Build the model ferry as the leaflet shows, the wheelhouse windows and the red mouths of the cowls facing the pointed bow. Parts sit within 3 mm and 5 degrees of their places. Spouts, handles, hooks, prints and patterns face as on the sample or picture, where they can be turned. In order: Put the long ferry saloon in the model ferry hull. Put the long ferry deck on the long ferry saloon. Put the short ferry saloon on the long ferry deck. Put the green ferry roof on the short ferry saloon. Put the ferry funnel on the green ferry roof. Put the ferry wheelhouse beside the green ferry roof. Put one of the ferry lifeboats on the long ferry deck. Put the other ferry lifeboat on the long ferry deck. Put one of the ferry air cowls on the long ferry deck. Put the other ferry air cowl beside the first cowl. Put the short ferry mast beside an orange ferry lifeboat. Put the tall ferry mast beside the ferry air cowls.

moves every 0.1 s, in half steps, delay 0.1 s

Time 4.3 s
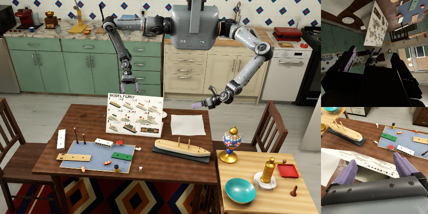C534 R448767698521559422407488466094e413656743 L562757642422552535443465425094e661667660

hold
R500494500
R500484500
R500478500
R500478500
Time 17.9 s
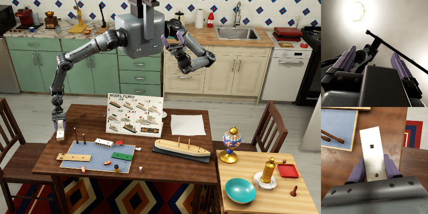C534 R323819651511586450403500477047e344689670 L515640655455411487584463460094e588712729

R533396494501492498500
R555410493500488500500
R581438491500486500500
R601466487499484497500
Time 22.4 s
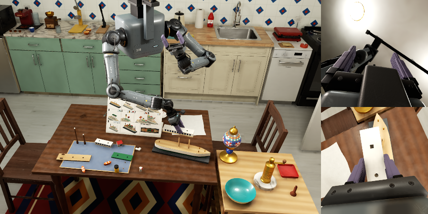C534 R541798624550586486472500404047e430734647 L515640655455411487584463460094e588712729

R516504459
R512504462
R509506473
R506506483
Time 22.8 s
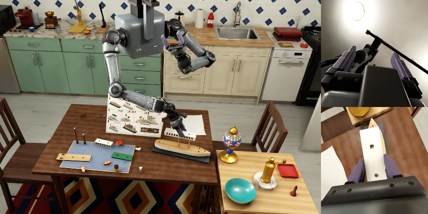C534 R544799617550586486472500404047e434732645 L515640655455411487584463460094e588712729

hold
hold
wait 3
R501500498
R501502498
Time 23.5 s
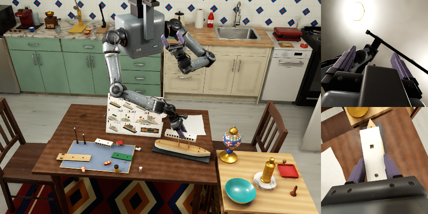C534 R544800616550586486472500404047e435731644 L515640655455411487584463460094e588712729

R500504500
R500508500
R500510500
R502510501
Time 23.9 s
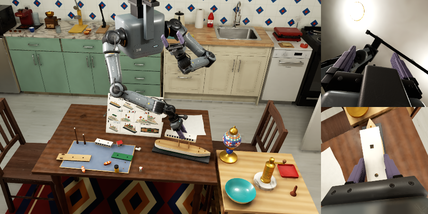C534 R544801616550586486472500404047e435732645 L515640655455411487584463460094e588712729

R500508500
hold
hold
R500512500
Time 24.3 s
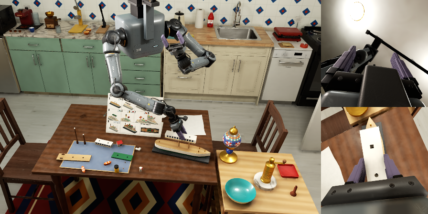C534 R544803616550586486472500404047e436732645 L515640655455411487584463460094e588712729

R500528500
R500544500
R500550500
R498548499
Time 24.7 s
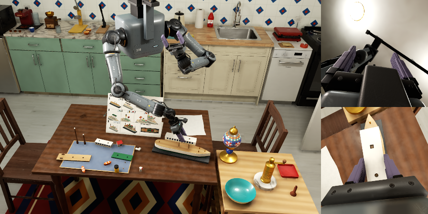C534 R544811616550586486472500404047e438732646 L515640655455411487584463460094e588712729

R500540500
R500532500
R498526499
R500518500e509504511
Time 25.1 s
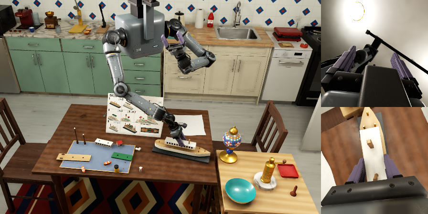C534 R544819616550585486472500404047e441733648 L515640655455411487584463460094e588712729

R500512500
hold
hold
hold
